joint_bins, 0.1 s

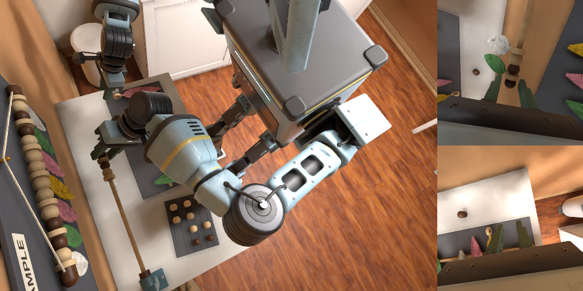R joints 136 52 -125 122 -107 62 -101, 486 -256 115, 33 -1 -94, -10 -100 -2, 26. L joints 126 12 -99 99 -119 78 -4, 570 -19 222, 63 -6 -77, 77 -8 64, 36. Torso joints 435. Base. Camera 549 265 919, -34 -22 -92, -84 51 19

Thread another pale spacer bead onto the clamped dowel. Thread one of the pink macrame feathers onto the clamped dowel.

120 132 133 128 125 133 128 60 132 131 131 138 135 136 132 83 127 128 128 128
